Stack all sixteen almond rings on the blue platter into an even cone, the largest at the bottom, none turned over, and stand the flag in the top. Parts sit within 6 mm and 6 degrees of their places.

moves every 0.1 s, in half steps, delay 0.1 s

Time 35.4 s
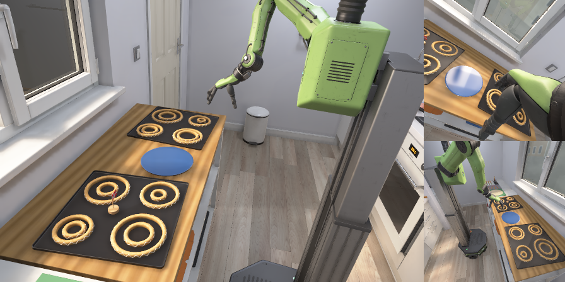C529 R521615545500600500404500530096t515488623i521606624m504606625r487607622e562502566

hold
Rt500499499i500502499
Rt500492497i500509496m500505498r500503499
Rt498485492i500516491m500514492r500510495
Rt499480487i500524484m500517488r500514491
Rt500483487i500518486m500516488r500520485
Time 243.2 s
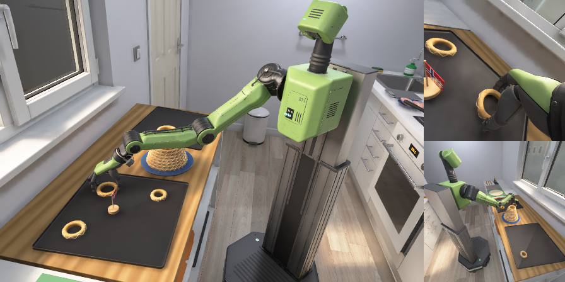C529 R411680473499600498401499488076t515501625i521592626m504593625r487589622e502632510

Rt500508500
Ri500493500
Rt501508500i499492500m500497500r500498500
hold
R500496498
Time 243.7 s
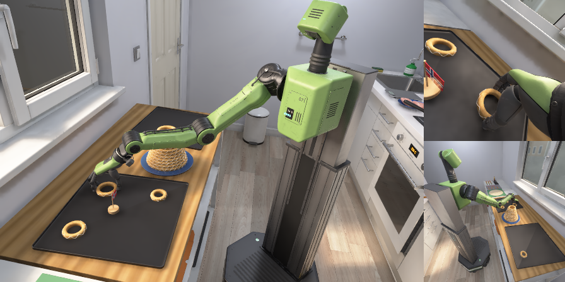C529 R411680473499600498401499488072t515504625i521591625m504591625r487587622e502632510

R500486498
R500478500
R500476502500502500500
R500476500
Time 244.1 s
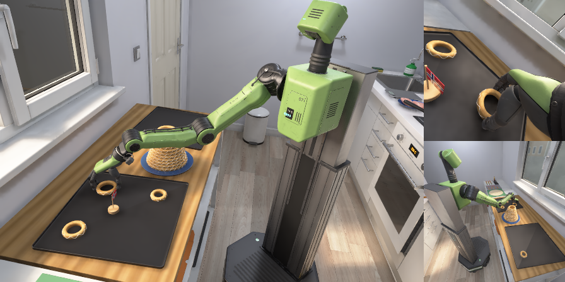C529 R411678472499600498401499489071t515504625i521590625m504590625r487586622e502632510

R500476498
R500482500
hold
hold
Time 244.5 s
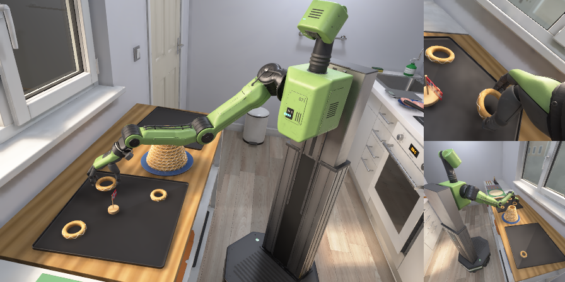C529 R411673472499600498401499489071t515504625i521590625m504590625r487586622e502632510

hold
hold
R504486501500502500500
R508470503
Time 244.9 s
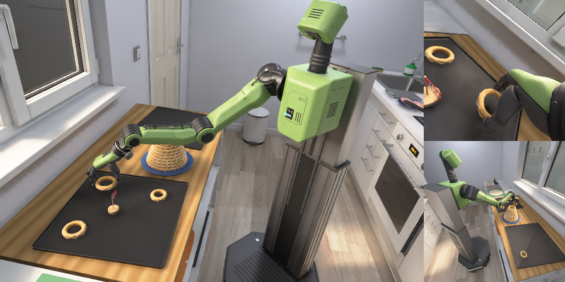C529 R411673473499600498401499490071t515504625i521590625m504590625r487586622e502632510

R511456506500502500500
R513446506500504500500
R517434508500504500500
R519424509502504498500
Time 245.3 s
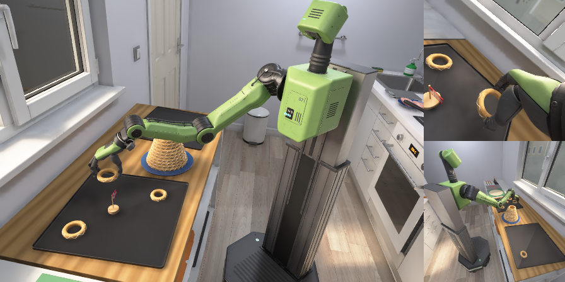C529 R414662474499600498400499492071t515504625i521590625m504590625r487586622e502632512

R519416511502504498500
R519416511
R519426509502502500500
R517436506
